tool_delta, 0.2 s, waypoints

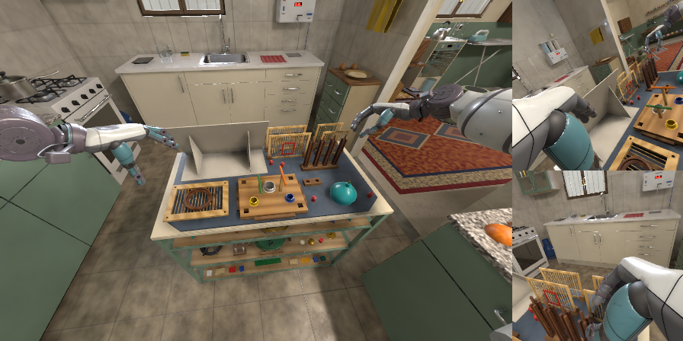R 442 402 635, -61 78 -11, -21 -3 98, 33, tips 21 31 153, 30 85 155, 5 85 155. L -297 349 378, 26 95 14, -46 25 -85, 119, tips 21 14 152, 30 -130 154, 6 -130 154. Base. Head -14 46. Camera 629, 0 72 70, 100 0 0

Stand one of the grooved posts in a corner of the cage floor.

R472504540496502509501t500499500 L500500500 B500500500
